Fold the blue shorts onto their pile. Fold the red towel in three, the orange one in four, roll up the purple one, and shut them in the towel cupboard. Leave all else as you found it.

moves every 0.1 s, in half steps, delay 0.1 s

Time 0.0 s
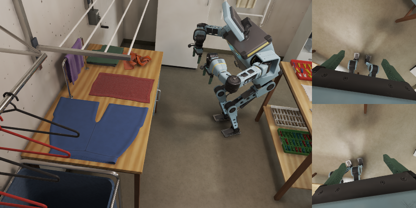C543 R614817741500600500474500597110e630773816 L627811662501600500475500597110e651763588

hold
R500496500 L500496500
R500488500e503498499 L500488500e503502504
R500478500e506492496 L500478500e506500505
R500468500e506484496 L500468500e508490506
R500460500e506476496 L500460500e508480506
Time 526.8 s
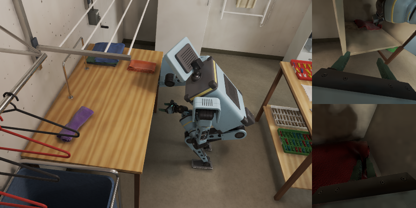C543 R452890732453571552530457585013e553839690 L536877643424539553557500582080e607875545

R501500494498500499511
R504486482494496504500
R510468469488492507504
R514456467486492511500
R512452466486492511503
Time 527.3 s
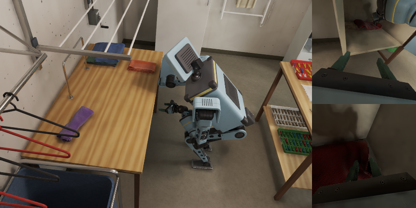C543 R453887728449572547529462588031e557844690 L536877643425539553557500582080e607875545

R510456465486490511500
R510458460486490511503
R507472439488490507500
R500486416489488504500
R496492405489488504500
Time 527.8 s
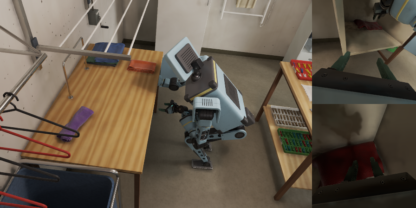C543 R456876716439572533524476594037e564851690 L536877643425539553557500582080e607875545

R496492405489488504505
R496492405489488504500
R497494403488488503500
R497494403488488503500
R497492412489490504500
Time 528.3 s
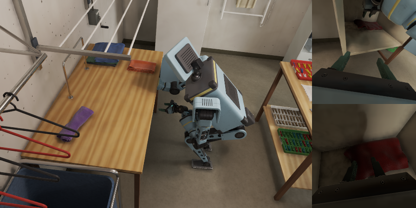C543 R455874690434573519514487598042e565855680 L536877643424539553557500582080e607875545

R499494446494494504500
R499498479497496501503
hold
R499500502500500500500
hold
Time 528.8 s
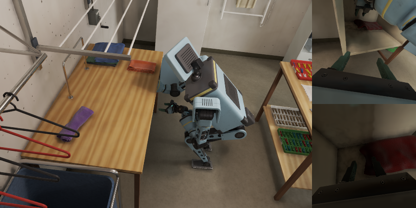C543 R454872678431572511509493599045e565856675 L536877643425539553557500582080e607875545

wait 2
R483510503503496499500
R464520505505490498503
R457524506505488498500
R458524505505488498500
R458522505506488496500
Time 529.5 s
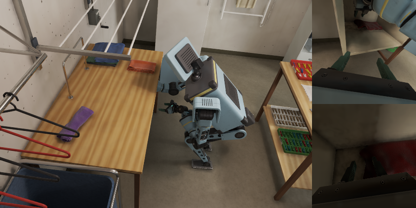C543 R448876679432572510503490599048e561852676 L536877643424539553557500582080e607875545

R460522505506488496500
R471526504
R488532503
R496536500
R495536502
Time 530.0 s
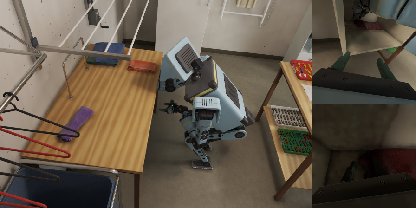C543 R440883680433574507495486599048e554844677 L536877643424539553557500582080e607875545

R493534501
R493532501
R498520499
R500508500
hold
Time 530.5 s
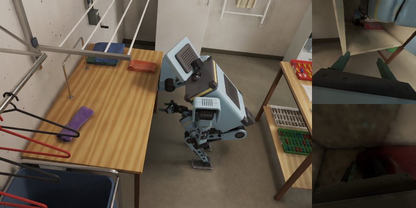C543 R438891680432573507495486599048e552843676 L536877643424539553557500582080e607875545

hold
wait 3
R503510499
R501512498
R500510500
hold
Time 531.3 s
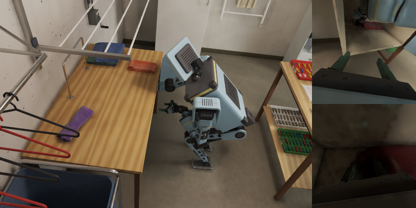C543 R438892680432573508495485599048e552843676 L536877643424539553557500582080e607875545

hold
R503512499
R503514499
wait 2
R503514499
R503516499
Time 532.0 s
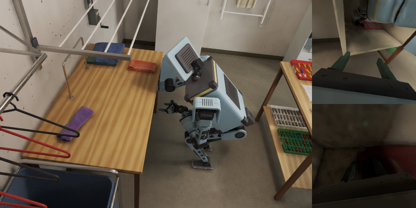C543 R438892680432573508495485599048e552843676 L536877643424539553557500582080e607875545

hold
hold
R502514501504500495497
R503514504512500494500
R503512504511500496495
R502512505510500498490
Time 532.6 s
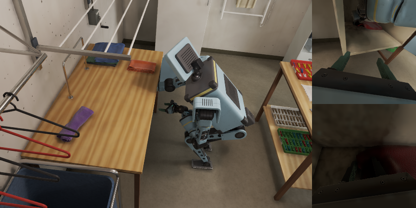C543 R438892681432573512495480598045e551842675 L536877643424539553557500582080e607875545

R501510507510500498500
R503510508510500498490
R502510510510500498490
R503510508509500500495
R503508508507500499500
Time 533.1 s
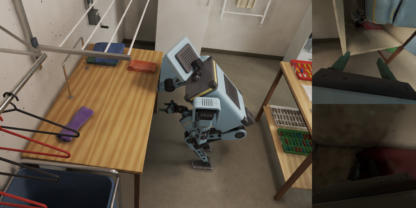C543 R438893682432571519494469595025e551842674 L536877643424539553557500582080e607875545

R503508508504500497494
R502506510
R503506508
R503506508
hold
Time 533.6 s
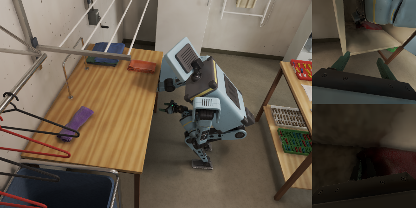C543 R438892684432570521494466594015e551842675 L536877643424539553557500582080e607875545

hold
R503506504501502498492
R503506504501502498492
hold
hold
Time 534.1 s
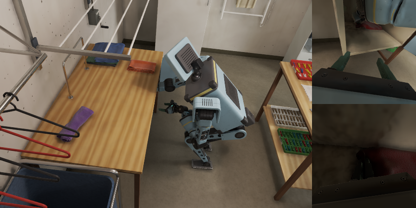C543 R438892684432570522494465594007e551842675 L536877643424539553557500582080e607875545

hold
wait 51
R504500500496500500500
R506490501492500503500
R505484503489500504500
R505480503491500505500
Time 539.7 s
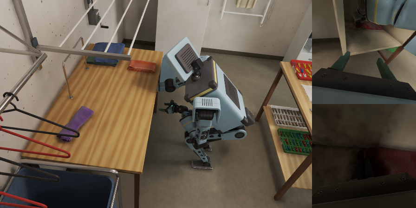C543 R439891684431570520495468595007e553843676 L536877643425539553557500582080e607875545

R503478504491500505500
R504478502491500505500
R504478502491500505500
R504478502494500504500
R503476504493500506500
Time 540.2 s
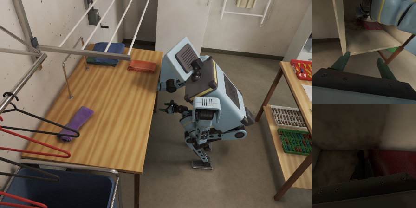C543 R440885685428568514496476597007e556847678 L536877643425539553557500582080e607875545

R505476504490502506500
R507476508490502506500
R507474508490500506500
R506476505490500506500
R506476505490502506500
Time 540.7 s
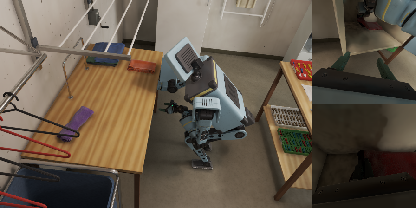C543 R441878687425565509498484599007e559849681 L536877643425539553557500582080e607875545

R506476505490502506500
R506476507492500507500
R506478507492500507500
R506478507492502507500
R506480507492502507500
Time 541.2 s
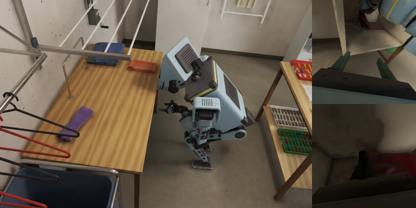C543 R443872688421561505500492600007e562852683 L536877643425539553557500582080e607875545

R506480507492502507500
R506480507494502508500
R506480507495502506500
R506480507493502506500
R506482507493502506500
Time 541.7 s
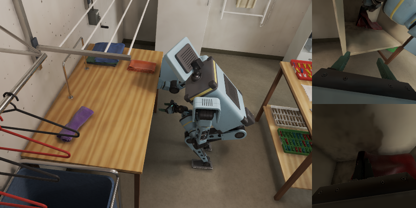C543 R444866690417555503502498600007e564854684 L536877643425539553557500582080e607875545

R504490506496502505500
R501496503
hold
hold
hold
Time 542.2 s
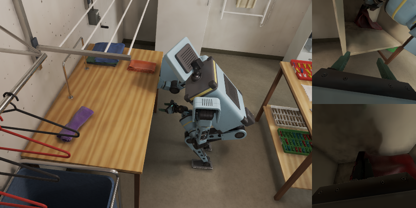C543 R445864691415553502503501600007e565855684 L536877643425539553557500582080e607875545

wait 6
R503504495
R503510488501500498500
R504512486502500496500
R506512487
R506512487499500497500
R504514486500500496500
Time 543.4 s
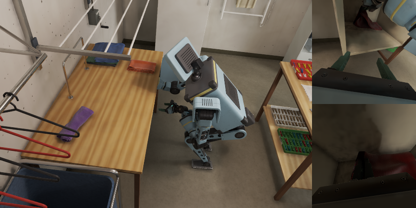C543 R446867689416555503503500600007e566855683 L536877643424539553557500582080e607875545

R501516487502500496500
R500518491504498495500
R499518493504498495500
R497516492504500495500
R496516489504500495500
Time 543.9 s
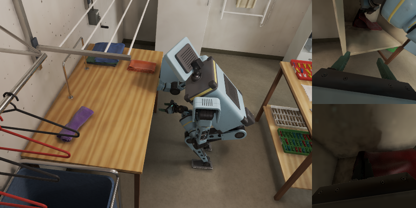C543 R446871686418558503502498600007e566856681 L536877643424539553557500582080e607875545

R497514492504498495500
R498510495504498497500
hold
hold
hold
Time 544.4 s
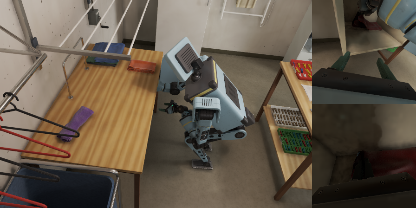C543 R446874684420560505501494600007e565855680 L536877643424539553557500582080e607875545

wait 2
R505488504498502504500
R508474511497502507500
R511470514494502508500
R510472511495502506500
R509472513497504507500
